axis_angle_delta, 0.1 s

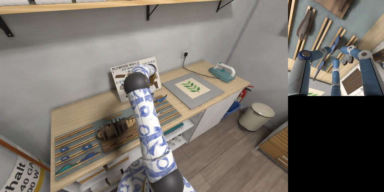R 554 -242 104, 0 1 -100, 100 1 0, 27, tips 0 -22 146, 19 10 147, -19 11 146. Base. Camera 13 110 731, 64 -36 -68, -50 -87 0

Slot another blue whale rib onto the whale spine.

position: 0.1 -0.3 -0.4; rotation: -0.15 -0.28 -0.95 1.2; gripper: 2.8; index: 0.0 0.1 0.0; middle: 0.0 0.0 0.0
base: 0.0 0.0 0.0
